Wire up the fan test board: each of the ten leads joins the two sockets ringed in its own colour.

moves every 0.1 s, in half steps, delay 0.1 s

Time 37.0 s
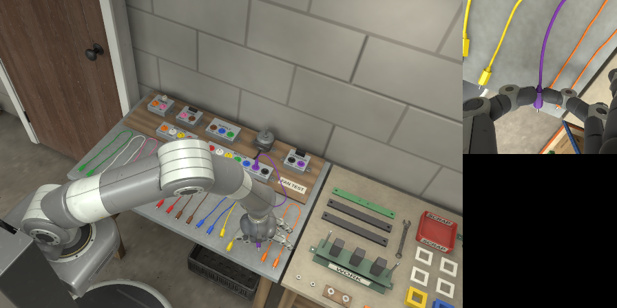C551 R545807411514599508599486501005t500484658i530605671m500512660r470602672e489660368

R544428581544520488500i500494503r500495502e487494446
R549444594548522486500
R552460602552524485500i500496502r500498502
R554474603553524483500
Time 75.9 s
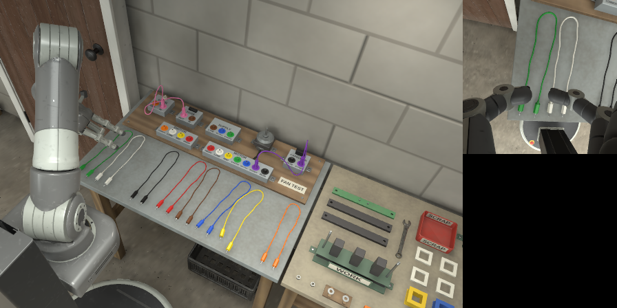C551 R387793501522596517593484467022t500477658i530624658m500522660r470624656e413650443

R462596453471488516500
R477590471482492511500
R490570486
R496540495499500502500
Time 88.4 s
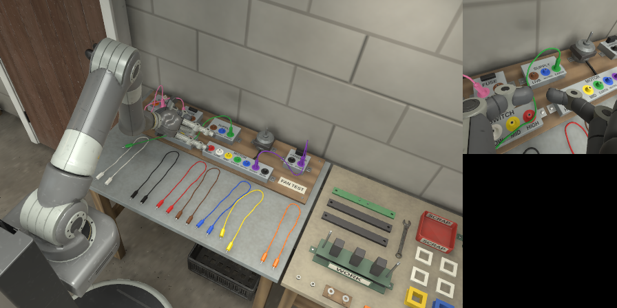C551 R478785521569552550560499420017t500479658i530623658m500519660r470625657e440659446

R381508496478518527500e461486501
R383514498480518531500e472496504
R383522498479518535500e488506508
R385530497475518538500e500520516
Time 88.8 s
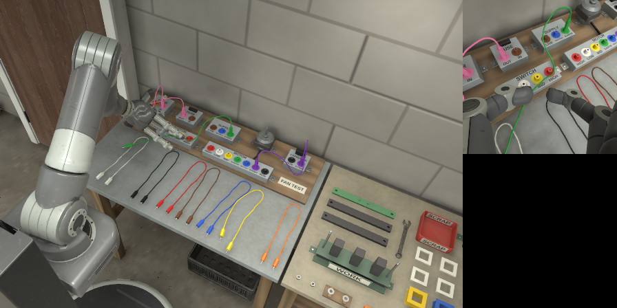C551 R452787520562571533549498413017t500479658i530623658m500519660r470624657e431656446

R389546498474520541500e514540527
R398564500473522543500
R417584501475524542500
R440594502478524539500
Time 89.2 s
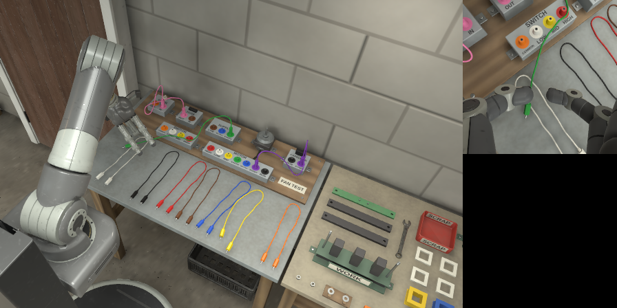C551 R428797518542590510536494407017t500479658i530623658m500519660r470624657e433664451

R465586502485518529500
R486568502493512519500
R494538500499506511500
hold
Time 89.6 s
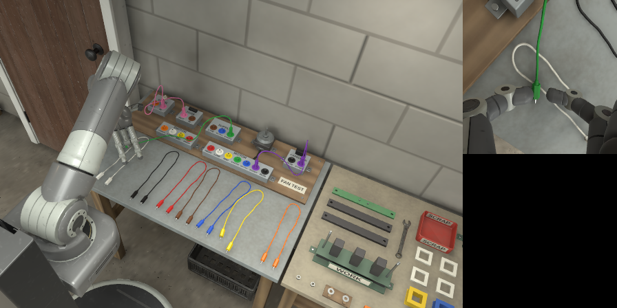C551 R419815519522597494525489404017t500479658i530623658m500519660r470624657e438681459

hold
hold
R500514500
R500526500
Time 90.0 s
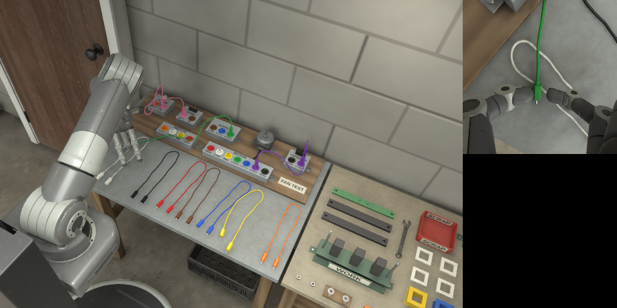C551 R418817518520598495524490403017t500479658i530623658m500519660r470624657e439682459

R500526500
R501518502
R500510500
R499506498
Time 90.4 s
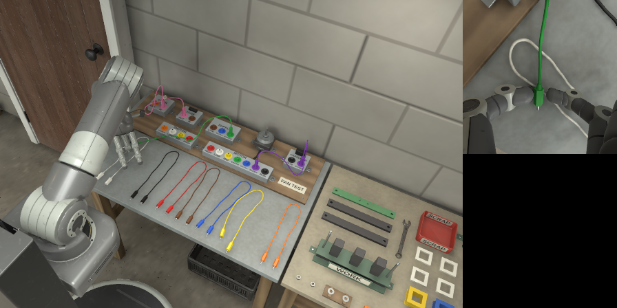C551 R418822519520598495524490403017t500479658i530623658m500519660r470624657e439685460

hold
hold
hold
hold
Rt500505500m500495500
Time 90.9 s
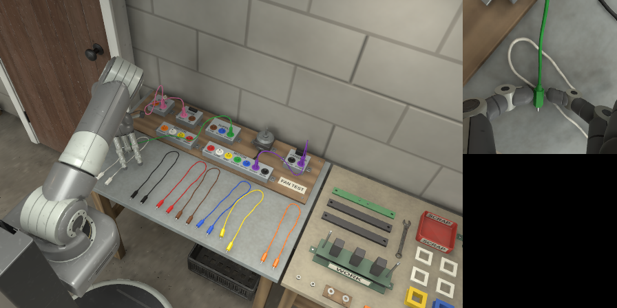C551 R418822518520598495524490403017t500479658i530623658m500519660r470624657e439686461

hold
Rt500505500m500495500
Rt500504500m500495500
Rt500500499i500501499m500497498
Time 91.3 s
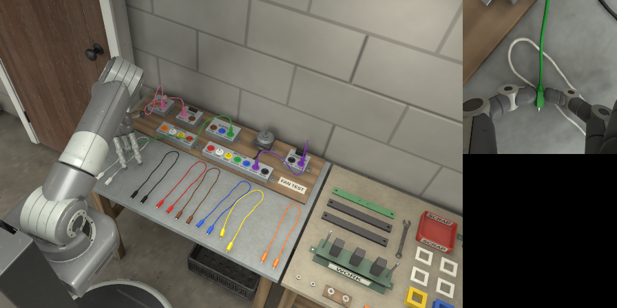C551 R418822518520598495524490403009t500483658i530623658m500515661r470624657e439686461

Rt500501498i500499501m500495497r500497503
Rt500503497i500498502m500494496r500495504
Ri500497502m500495498
Rt500503499i500497502r500497503
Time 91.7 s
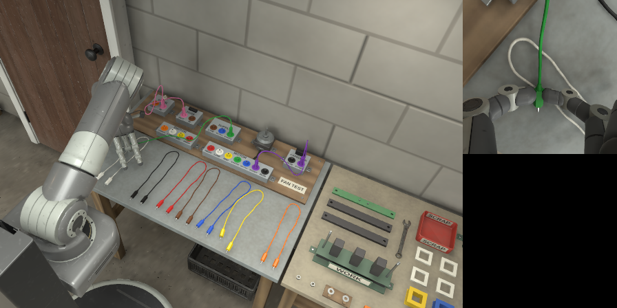C551 R418822518520598495524490403006t500483657i530622660m500513659r470621660e439686461

Rr500495504
Ri500495504r500495504
R500496500r500497502
R500490500t500503499r500498501
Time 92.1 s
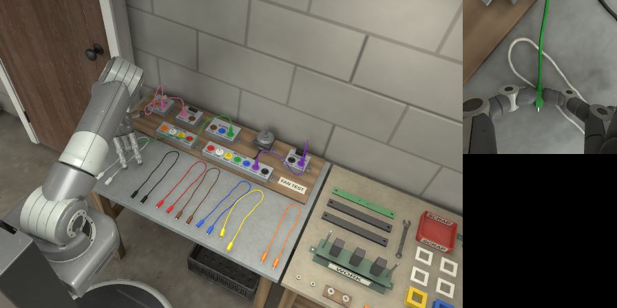C551 R418822518520598495524490403006t500483657i530617663m500513660r470616664e439686461

R502482499
R504472499t500503499i500498501m500495498r500498502
R512454499499500498500t500504498i500498501m500494497r500497502
R524432497502500491500i500497502m500493497r500495503
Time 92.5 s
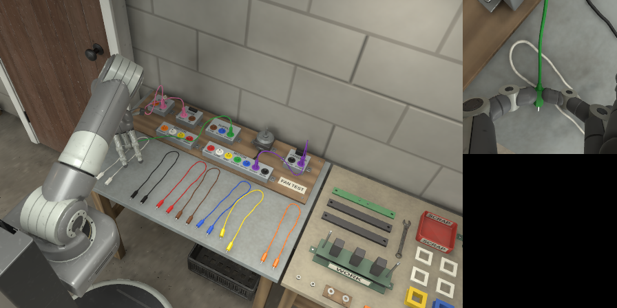C551 R419817518521598495524490403005t500484658i530613666m500513660r470614665e439683459

R545418491504500484500t500505497i500496503m500492496r500497502
R568416485508500475500i500495503m500491496r500496503e494430464
R591428483510500468500t500506497i500495503m500491495r500495503
R607446480508502462500t500507497i500496503m500490495
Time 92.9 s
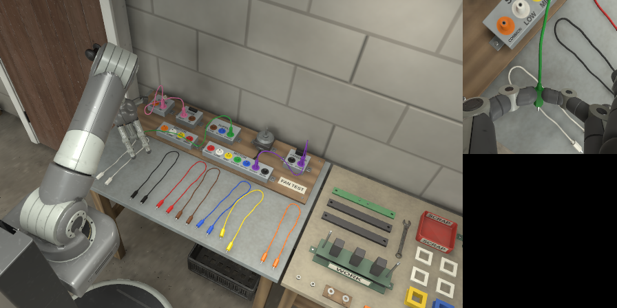C551 R431800516534594500523491403005t500484658i530609669m500512660r470609669e439669453

R611460479509502460500i500495503m500489494r500496502
R614472478511500457500t500508496m500488494r500496502
R616482478512500455500m500487493r500495503e478494502
R619490479512502453500t500509495i500496502m500486492r500495503e481512514
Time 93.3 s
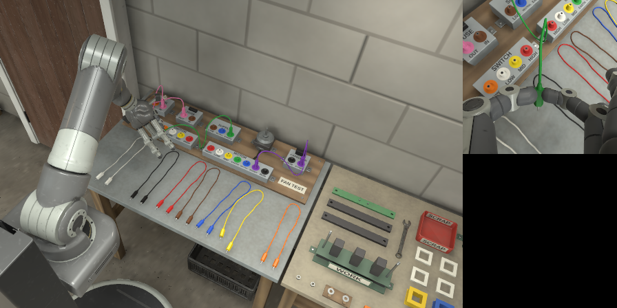C551 R457791511561579506520492402005t500484658i530603672m500512660r470604672e434660448

R621496478512502453500i500495502m500485492r500495503e482524524
R621500478514500454500i500495502r500495502e485536529
R621504478512500455500i500495502e491548534
R621508478513500457500e498560538
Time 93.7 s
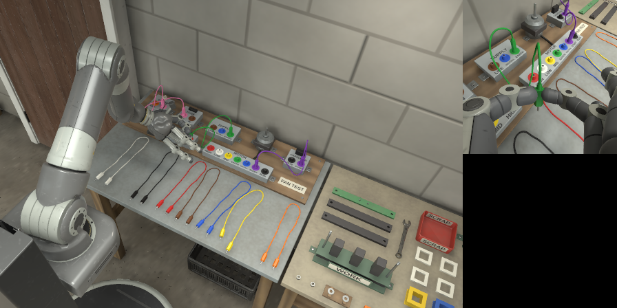C551 R484790506583554512517495402005t500484658i530598675m500512661r470597675e432664452

R621512480511500459500m500485491r500498501e508570537
R623516480510500462500e516578535
R617522481510500468500e523584531
R608530484508500475500e532582524
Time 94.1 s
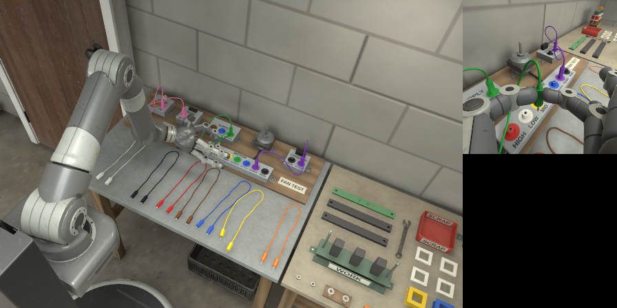C551 R511792502595527514515498401005t500484658i530596675m500512661r470595676e434678459

R588538488504500484500
R560544491
R530534496
R510516499
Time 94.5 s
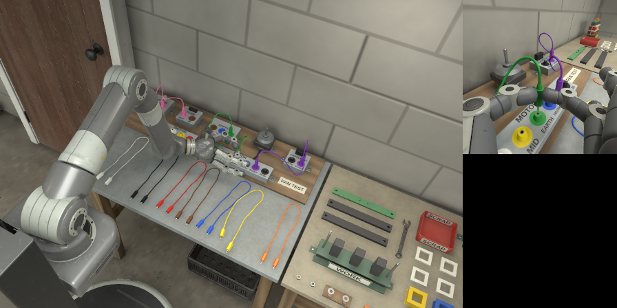C551 R528799499597518514515500401005t500484658i530596676m500512661r470595676e440693462

hold
hold
R500508500
R501514502
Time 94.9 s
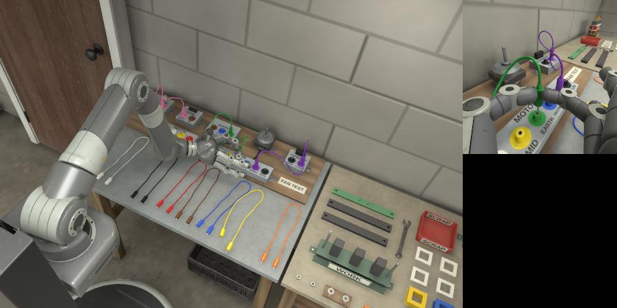C551 R528800499597518515515500401005t500484658i530596676m500512661r470595676e441695463

R500514500
R500510500
R500506500
R498506501
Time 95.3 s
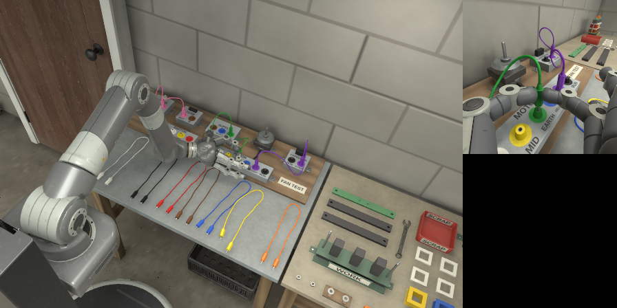C551 R528803500597518515515500401005t500484658i530596676m500512661r470595676e441697463

R491504498
R484504496500500500500
hold
hold
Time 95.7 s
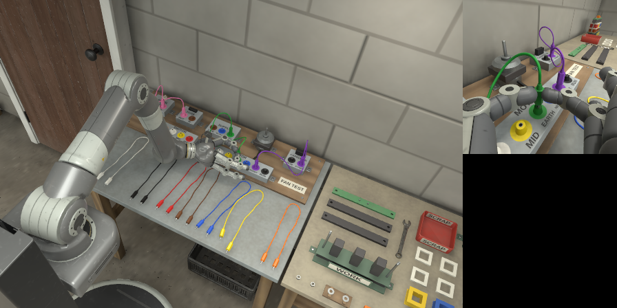C551 R527803499597518515515500401005t500484658i530596676m500512661r470595676e440698464

hold
hold
hold
hold
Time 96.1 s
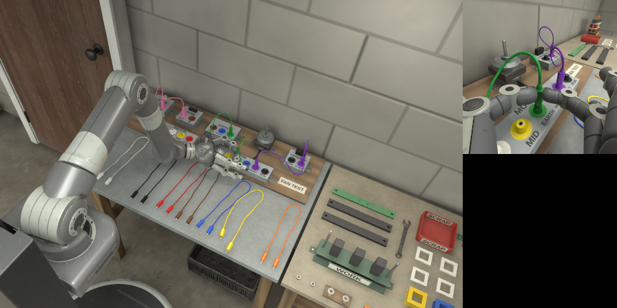C551 R526804499597517515515500401005t500484658i530596676m500512661r470595676e440698464

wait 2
R498502499
R496504499t500514491i500501500m500477484r500502499
R496506499t500519487m500471477
R496508499i500500501m500470477r500501499
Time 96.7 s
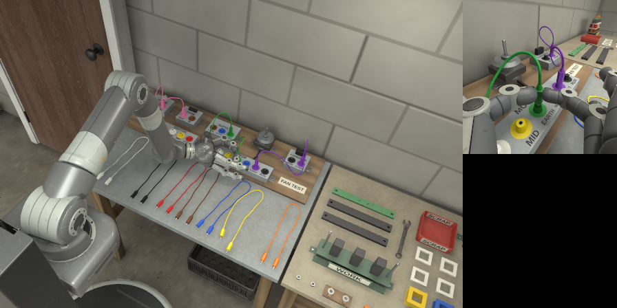C551 R526804499597517515515500401005t500484658i530596675m500512661r470595676e440698464

R496510499t500520486i500499501m500469476
R496512499i500498501r500499501
R496512499i500499500
R496514499
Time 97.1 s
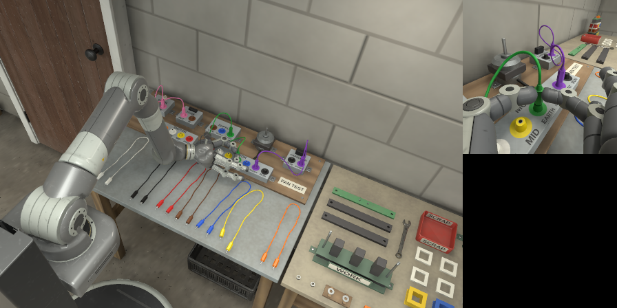C551 R526805499597517515515500401005t500484659i530596676m500512661r470596676e440700464

R494516500
R494516500
R493518498
R493522498
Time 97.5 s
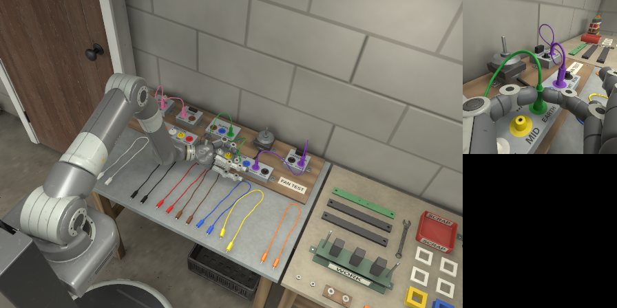C551 R527806499598517515515500401005t500484658i530595676m500512661r470595676e440701464

hold
hold
R493516498
R493512498
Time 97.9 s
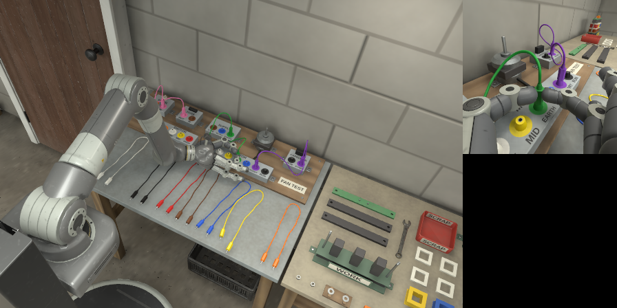C551 R527806499598516515515500401004t500484658i530595676m500512661r470595676e440701464

hold
hold
R496506499t500511494m500483490
R498502501t500499500m500499500
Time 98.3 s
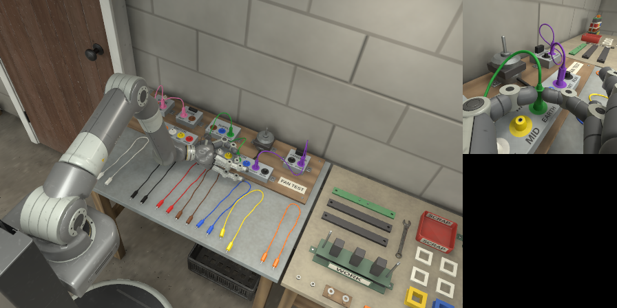C551 R527806499597517515515500401004t500484659i530595676m500512661r470595676e440701464

R498500501t500498500m500501500
R500500500500500500500t500497500m500503500
Rt500496500m500504500
R498498501t500493500i500508496m500509500r500508496
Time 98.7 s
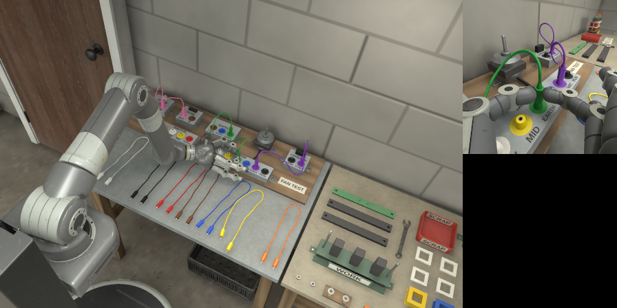C551 R526806499597518515515500401008t500482659i530595676m500514661r470595676e440700464

R491492498i500517491m500508499r500517491
R481484497t500496499i500522486m500505499r500518489e495480497
R463460494r500515490e484456494
R449440487499500502500i500513490r500512491e466430491
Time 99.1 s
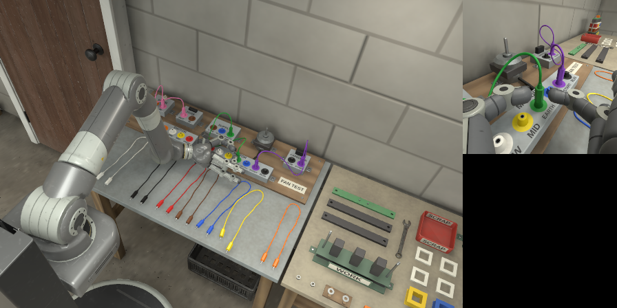C551 R523803499597518515515500401022t500476658i530613666m500522660r470611668e439698464

R442436464485504513500i500508493r500511491e467402478
R445446439472510525500i500506495
R458464425464510535500r500505496
R471482419461508540500
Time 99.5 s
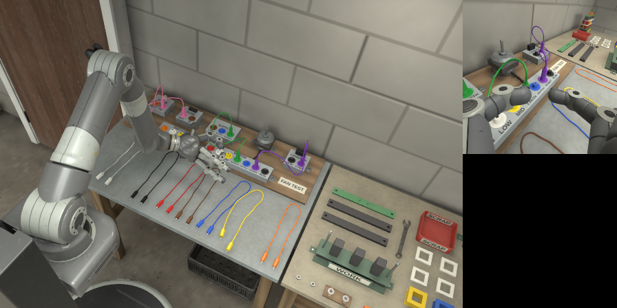C551 R511791489594532508512488402022t500476658i530624658m500522660r470623658e434678459

R478494421463506539500
R481500424466504541500
R482502428468500540500
R485502432472496541500e544446429
